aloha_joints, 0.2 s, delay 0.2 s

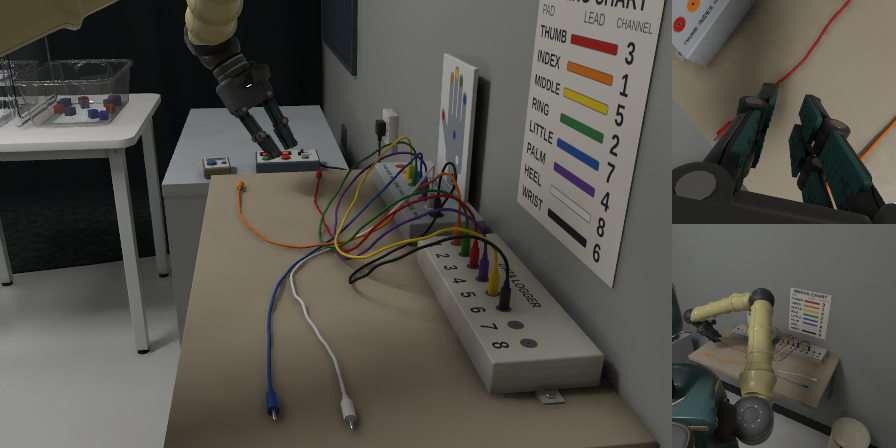R joints 114 3 61 87 -90 -84 -6, 810 106 896, 36 -40 -84, -92 1 -40, 23. Torso joints 525. Base. Camera 242 -920 1219, 52 76 -38, 83 -56 0
[1.991, 0.048, 1.060, 1.511, -1.573, -1.468, -0.102, 0.21, 0.525, 0.000, 0.000, 0.000]

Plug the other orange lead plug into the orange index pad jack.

[1.941, 0.100, 1.165, 1.505, -1.412, -1.437, 0.034, 0.21, 0.525, 0.000, 0.000, 0.000]
